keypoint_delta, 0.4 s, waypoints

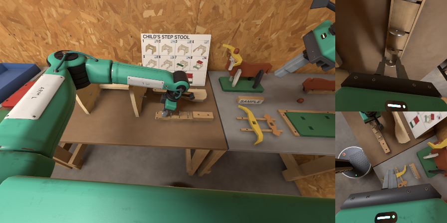R 343 213 327, -27 93 26, 36 -15 92, 0. L -18 505 408, -32 95 2, -5 0 -100, 29. Base. Camera 538, 0 77 63, 100 0 0

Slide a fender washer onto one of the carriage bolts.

R500500500 L496462503503501524499502466 B500500500
